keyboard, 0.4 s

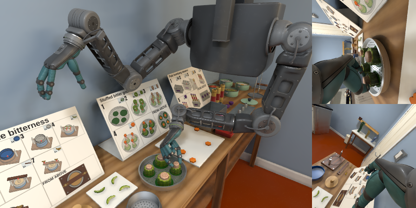R -278 203 574, 0 100 0, -63 0 -77, 96, tips 15 -12 123, 21 106 124, 4 106 125, -13 107 122. L 80 540 644, 35 65 -67, 88 1 47, 13, tips 15 -27 124, 15 -66 126, 7 -45 63, -10 -43 56. Camera 1427, 0 40 92, 100 0 0

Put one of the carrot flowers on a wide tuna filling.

L> d2 r44 w1 i2 q2 j2 z10 thumb 0 5 0 index 0 -6 0 middle -1 1 9 ring 0 2 8
